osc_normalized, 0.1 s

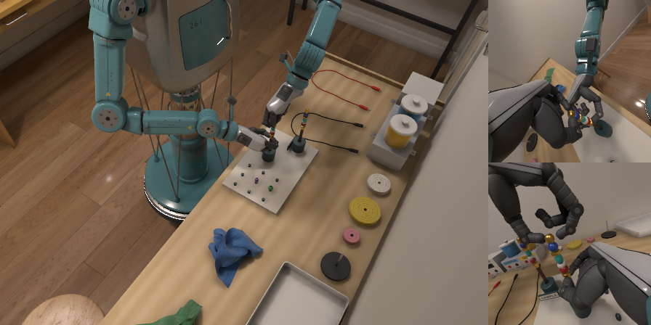R 441 -27 108, 19 84 -50, 98 -22 0, 0, tips 18 35 107, 19 55 108, 6 45 63. L 442 -33 189, 1 2 -100, -1 100 2, 8, tips 18 -30 106, 18 -64 108, 7 -43 74. Base. Camera 891 -759 1133, -36 47 -81, 75 66 5

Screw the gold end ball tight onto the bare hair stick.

[0.000, 0.000, 0.000, 0.000, 0.000, 0.000, 0.99, 0.000, 0.000, 0.000, 0.000, 0.000, 0.000, 0.000, 0.000, 0.000, -0.002, 0.004, -0.001, -0.002, -0.003, 0.208, 0.83, 0.000, 0.000, 0.000, 0.000, 0.000, 0.000, 0.000, 0.000, 0.000, 0.000, 0.000, 0.000]
